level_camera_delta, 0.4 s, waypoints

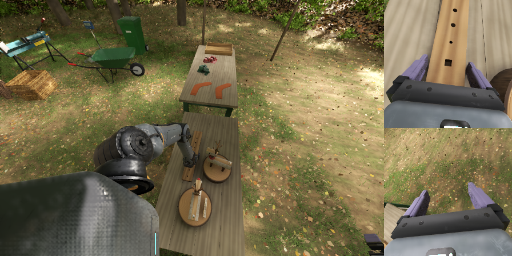R 580 537 -73, 71 64 29, 27 13 -95, 94. L 10 1023 514, 16 70 69, 97 1 -23, 94. Base. Head 80 52. Camera 1785, 0 79 61, 100 0 0

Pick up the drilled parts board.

R500500500 L500500500500500500480 B500500500
